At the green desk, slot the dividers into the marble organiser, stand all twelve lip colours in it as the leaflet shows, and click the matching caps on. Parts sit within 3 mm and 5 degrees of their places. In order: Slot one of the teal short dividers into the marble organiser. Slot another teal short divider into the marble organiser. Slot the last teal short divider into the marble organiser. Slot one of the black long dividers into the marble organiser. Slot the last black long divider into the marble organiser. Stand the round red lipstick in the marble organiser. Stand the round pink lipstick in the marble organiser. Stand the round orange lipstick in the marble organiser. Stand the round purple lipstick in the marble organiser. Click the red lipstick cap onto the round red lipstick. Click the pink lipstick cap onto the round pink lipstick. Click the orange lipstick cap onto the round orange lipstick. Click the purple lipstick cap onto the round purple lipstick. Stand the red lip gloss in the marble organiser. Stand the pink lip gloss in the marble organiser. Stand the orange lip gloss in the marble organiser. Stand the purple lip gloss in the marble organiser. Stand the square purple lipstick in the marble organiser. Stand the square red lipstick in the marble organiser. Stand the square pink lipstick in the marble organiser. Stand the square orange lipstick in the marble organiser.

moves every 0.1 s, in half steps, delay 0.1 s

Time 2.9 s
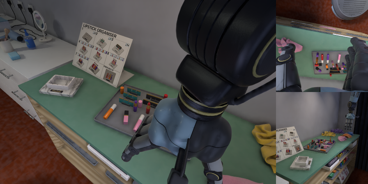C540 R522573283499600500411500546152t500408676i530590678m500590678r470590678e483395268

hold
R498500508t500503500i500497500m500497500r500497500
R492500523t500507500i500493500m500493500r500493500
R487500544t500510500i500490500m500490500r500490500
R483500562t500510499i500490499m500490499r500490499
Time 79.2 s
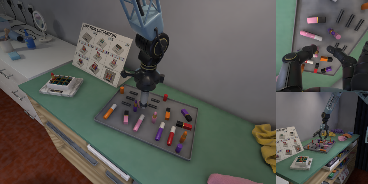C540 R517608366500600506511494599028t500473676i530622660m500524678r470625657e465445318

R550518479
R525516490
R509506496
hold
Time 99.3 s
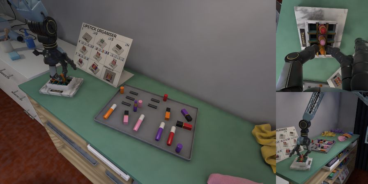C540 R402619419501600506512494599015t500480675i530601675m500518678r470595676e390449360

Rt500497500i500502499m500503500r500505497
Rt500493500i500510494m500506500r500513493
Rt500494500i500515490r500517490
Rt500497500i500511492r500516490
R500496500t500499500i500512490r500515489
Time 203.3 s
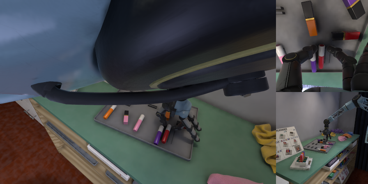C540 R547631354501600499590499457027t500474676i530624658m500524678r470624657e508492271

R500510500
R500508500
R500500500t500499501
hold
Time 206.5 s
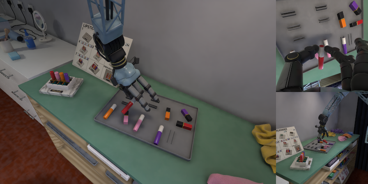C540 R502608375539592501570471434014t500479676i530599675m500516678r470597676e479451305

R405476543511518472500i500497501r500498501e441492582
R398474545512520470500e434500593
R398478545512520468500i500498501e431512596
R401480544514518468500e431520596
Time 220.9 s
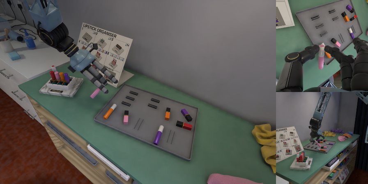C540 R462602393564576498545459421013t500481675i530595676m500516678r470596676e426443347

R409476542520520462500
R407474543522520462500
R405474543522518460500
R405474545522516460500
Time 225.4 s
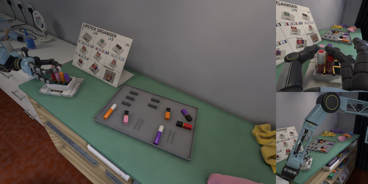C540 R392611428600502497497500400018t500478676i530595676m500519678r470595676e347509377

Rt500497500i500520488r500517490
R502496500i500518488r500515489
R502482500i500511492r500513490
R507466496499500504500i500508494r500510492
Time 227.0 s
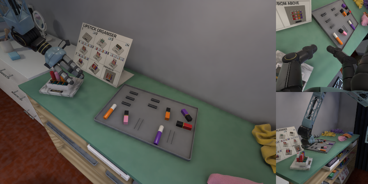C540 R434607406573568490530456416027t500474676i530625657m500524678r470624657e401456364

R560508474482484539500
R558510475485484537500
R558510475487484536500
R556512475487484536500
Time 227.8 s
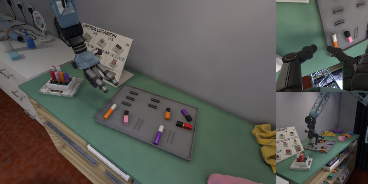C540 R458612395531594485571467438027t500473676i530625657m500524678r470624657e446450342

R558520473494482533500
R561524470494484533500
R565534469496484534500
R565546469498482534500
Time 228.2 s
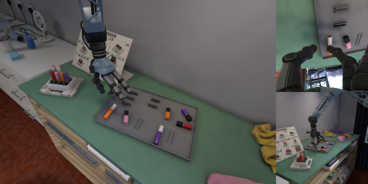C540 R470617388509598482585483450027t500473676i530625657m500524678r470624657e469458329

R547546476500486527500
R524538487500492516500
R505520497
hold
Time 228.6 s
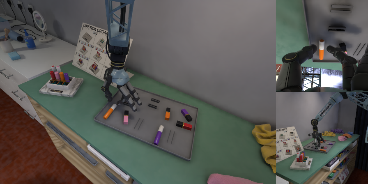C540 R479626384492598481591500459027t500473676i530625657m500524678r470624657e486473318

hold
hold
hold
R500504502
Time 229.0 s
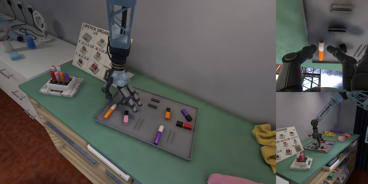C540 R480626383491598481591500459027t500473676i530625657m500524678r470624657e486474318

R498510501500498498500
R498512501
R498510501
R500510500
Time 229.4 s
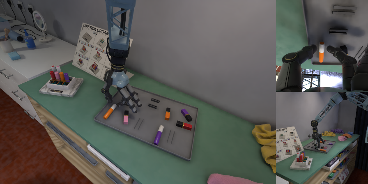C540 R479628384492598481592499460027t500473676i530625657m500524678r470624657e486475319

R500512498
R500512500
R500512500e496502507
R500510500
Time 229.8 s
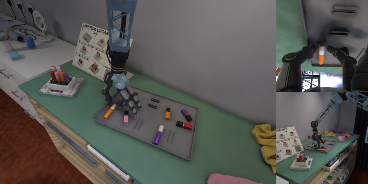C540 R479631384492598481592499460027t500473676i530625657m500524678r470624657e486476320

R500508502
R500506500
R500500500
hold
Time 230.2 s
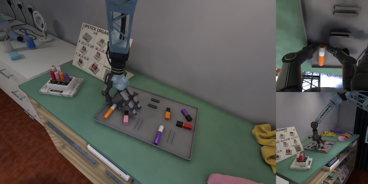C540 R479632384492598481592500460027t500474676i530625657m500524678r470624657e486477321

R500500500
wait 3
Rt500502500m500497499
Rt500505500m500494499
hold
Rt500505500m500496500
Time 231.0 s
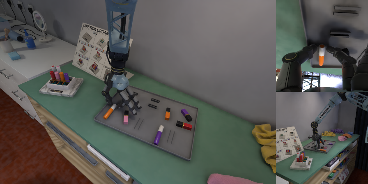C540 R479632384492598481592499460024t500475676i530625657m500522678r470624657e486477321

Rt500505500m500496500
Rt500505500m500496500
Rt500501500m500499500
Rt500504498i500497502m500493497r500498502
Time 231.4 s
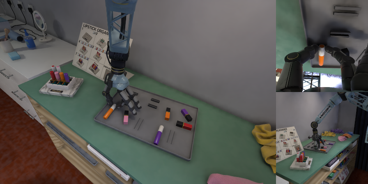C540 R479632384492598481592499460016t500479676i530625657m500518678r470624657e486477321

Rt500509496i500493506m500486494r500495504
Rt500511495i500493506m500483493r500492506
R500496500i500492506r500492506
R500480500t500511496i500492506r500492506
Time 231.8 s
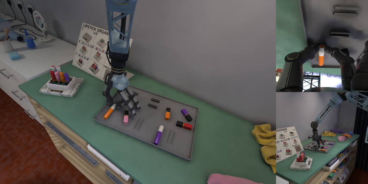C540 R479632384492598481592499460013t500480675i530619661m500516677r470620661e486477321

R495462503501500496500i500492506r500492505
R474446512501508486500i500492505r500492505
R453438524502514476500i500492505r500492505
R439442530503518470500i500492505r500494504
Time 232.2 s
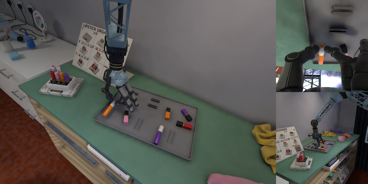C540 R477625385496598482590496457012t500481675i530610669m500516677r470610667e482470321

R437450532506520468500i500492505r500494504
R439456530508520467500r500494504e400438554
R441462529508518467500r500494504e399450551
R444466527508518469500r500493504
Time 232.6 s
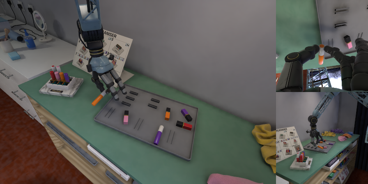C540 R465614392517597486580478444012t500481675i530600674m500516677r470602672e461453333

R444470527510518467500
R444470525512520468500
R444470527512520466500
R444472527515518465500
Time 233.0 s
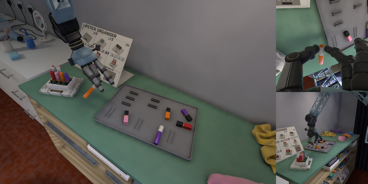C540 R453606398538592489564466431012t500481675i530599675m500516677r470596676e439446343

R444472527517518465500
R442472527519520464500
R441472529520520462500
R437472532522518462500
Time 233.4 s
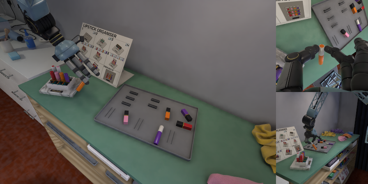C540 R441600404559581493543461418012t500481675i530599675m500516677r470596676e417444352

R432472533524518461500
R430470534526516459500
R427470538529516458500
R423468539531514458500
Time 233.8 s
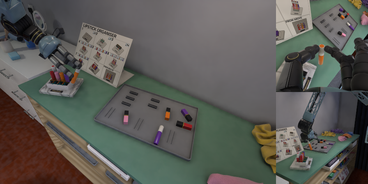C540 R428593411579562497521468407012t500481675i530599675m500516677r470596676e395449360

R418468540531512458500
R418470540530510460500
R420474540527506465500
R432482535521504472500
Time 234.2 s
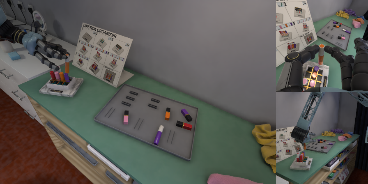C540 R411585420593537500505488401012t500481675i530599675m500516677r470596676e373460367

R453496524515502481500
R474506514509502488500
R490506506
hold
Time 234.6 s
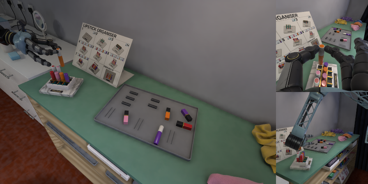C540 R400583426597522501502499400012t500481675i530599675m500516677r470596676e361470370

hold
hold
R500514502
R497528503500500502500
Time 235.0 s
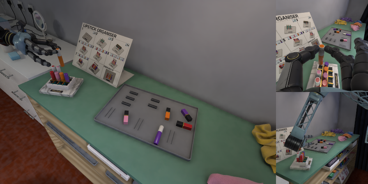C540 R399583426598522501502500400012t500481675i530599675m500516677r470596676e360470370

R498542501
R500550500
R502554500
R502552500
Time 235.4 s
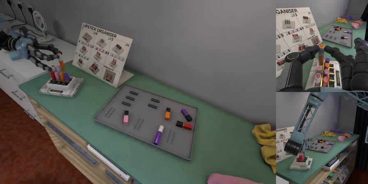C540 R399592426597522501501499400012t500481675i530599675m500516677r470596676e359477373

R500542498
R500530498
R500524500
R500524500500498502500
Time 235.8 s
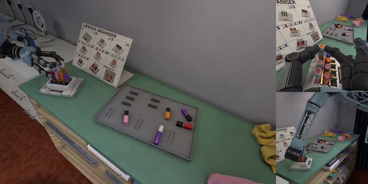C540 R399601427598522501501500400012t500481675i530599675m500516677r470596676e359485375

R500528500
R500530500
R500530500
R500526500
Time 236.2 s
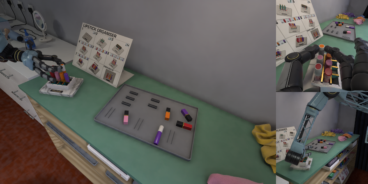C540 R399607427597523502502499400012t500481675i530599675m500516677r470596676e358490377

R500512500
hold
R502500499
hold
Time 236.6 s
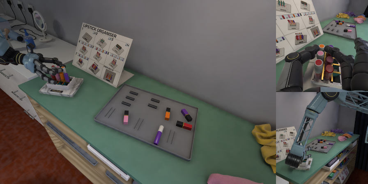C540 R399610427597523502502499400012t500481675i530599675m500516677r470596676e358493377

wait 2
Rt500505498m500492497
Rt500501500m500499500
Rt500499500m500501500
Rt500499500
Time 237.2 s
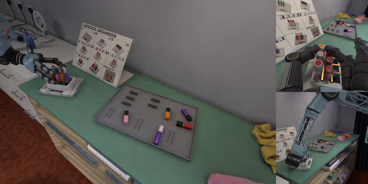C540 R399610427597523502502499400014t500480675i530599675m500517678r470596676e358492377

Rt500499500m500500499
Rt500499500m500501500
R500500500t500495500m500504500
Rm500504500
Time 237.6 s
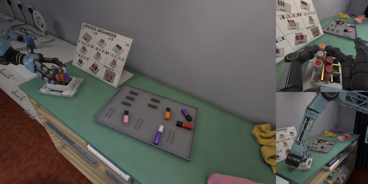C540 R399611427597523502502499400017t500479676i530599675m500518677r470596676e358492377

Rt500497500i500507496m500504500r500508496
Rt500498500i500514491r500517490
R500490498i500515491m500502500r500522486
R502472499i500514490
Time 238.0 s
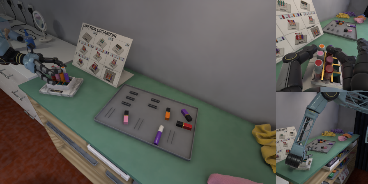C540 R399610427597523502502499400025t500475676i530608670m500523677r470607670e358493377

R521462489497500505500i500513490r500512491
R554464472491500512500m500501501r500508494
R583474456486498517500i500506495
R594486451483498520500
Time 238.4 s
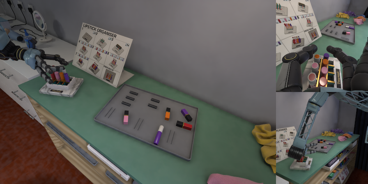C540 R407603423596528502503495400027t500474676i530623659m500524678r470623658e363483376

R592496451482496522500r500501499
R592500451480496524500i500501499
R592502453479494526500e580440474
R590502454479494526500e581442471
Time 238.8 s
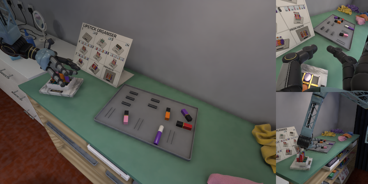C540 R427603412590544500509481402027t500474676i530624658m500524678r470624658e381468371

R585502455479492526500
R585504457479492528500i500502498
R585506457479490528500
R583506456479490528500
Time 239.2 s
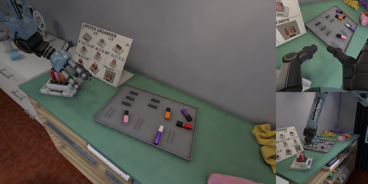C540 R445605402580560497520469407027t500474676i530623659m500524678r470623658e399456364

R580506458481488528500
R582506460483488529500
R582506458482488531500
R580506460482486531500
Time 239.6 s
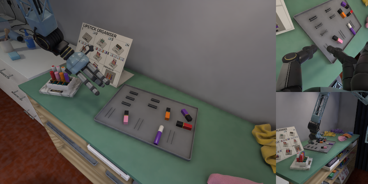C540 R463607392566575494536462415027t500474676i530623659m500524678r470623658e418448355

R580508460485484529500
R580508460485484529500
R578508459485486529500
R575510463487486528500
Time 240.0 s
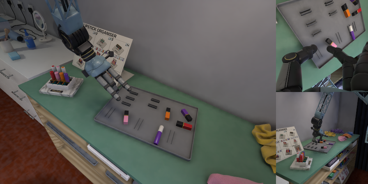C540 R480609384549587490554461425027t500474676i530623659m500524678r470623658e437444343

R573510464489486526500
R571510464492486525500
R571510464492486525500
R571510464492484525500
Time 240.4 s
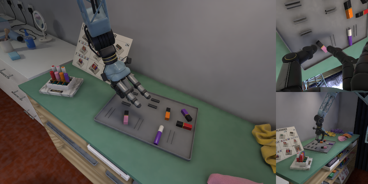C540 R495611376533594487568467434027t500474676i530623659m500524678r470623658e456446329

R571512462492484525500
R575514461494486525500
R580516458493486527500
R587520455493484527500
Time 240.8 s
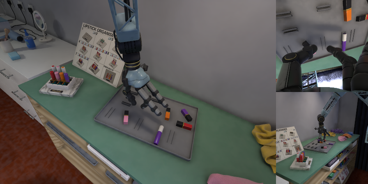C540 R511614367517597484580477445027t500474676i530623659m500524678r470623658e476453313

R590524452496484526500
R590530454496486524500
R585536455497486522500
R571540462498488518500e546574464
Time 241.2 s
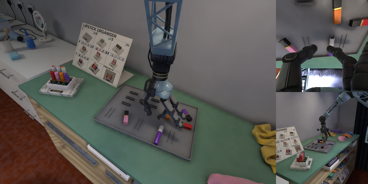C540 R530619357500598481589492455027t500474676i530623659m500524678r470623658e493468297

R543538476499492512500e529556484
R519528490501496506500
R507514498
hold
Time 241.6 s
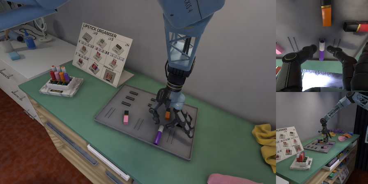C540 R538627353492598481592500460027t500474676i530623659m500524678r470623658e501481291

hold
hold
hold
R500500500
R500504500
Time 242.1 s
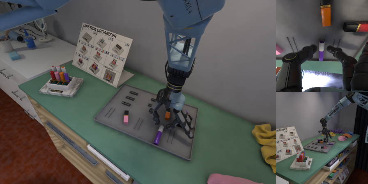C540 R538627353492598481592499460027t500474676i530623659m500524678r470623658e501481291

R500508500
R500510500
R500510502
R500512502
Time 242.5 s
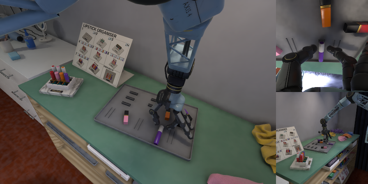C540 R538628353492598481592499460027t500474676i530623659m500524678r470623658e501482292

R500512500
R500512498
R500510500
R498510500
